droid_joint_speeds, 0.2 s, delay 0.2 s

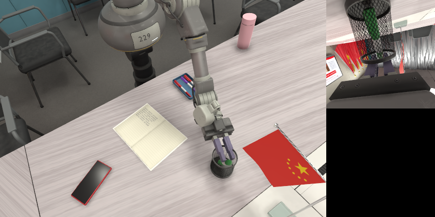R joints -7 94 -13 59 33 -50 -3, 786 -76 112, 92 -35 -18, 35 94 0, 19. Torso joints 264. Camera 955 -345 762, -56 25 -79, 53 84 -11

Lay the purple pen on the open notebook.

[-0.03, -0.08, 0.00, 0.16, -0.02, -0.06, 0.04, 0.74, 0.000]
